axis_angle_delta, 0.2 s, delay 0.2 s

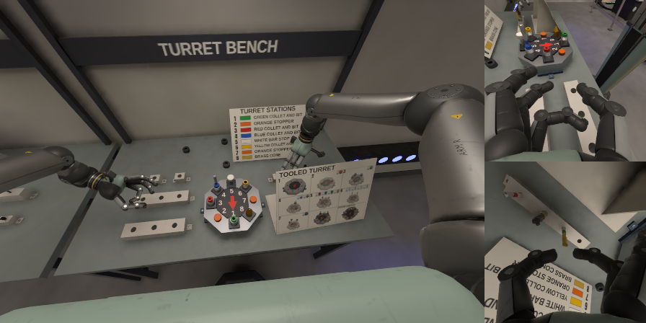R 609 -309 144, -3 4 -100, -71 70 5, 22, tips 0 -21 129, 23 103 129, 0 19 130, -23 101 131. L 446 329 198, -22 -86 -47, -97 26 -1, 36, tips 0 28 145, 23 -51 147, 0 -26 146, -23 22 97. Base. Head -5 50. Camera 133 -5 751, 64 -6 -77, -9 -100 0

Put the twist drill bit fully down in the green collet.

right position: 0.0 0.3 -1.4; rotation: -0.16 0.99 -0.03 0.1; gripper: 2.2; thumb: 0.0 0.0 0.0; index: 0.0 0.1 0.0; middle: 0.0 0.0 0.0; ring: 0.0 0.2 -0.2
left position: 0.0 0.0 0.0; rotation: 0.89 0.45 0.03 0.1; gripper: 3.6; thumb: 0.0 0.0 -0.1; index: 0.0 0.0 0.0; middle: 0.0 0.0 0.0; ring: 0.0 0.0 0.0
base: 0.0 0.0 0.0
head: 0.1 0.0
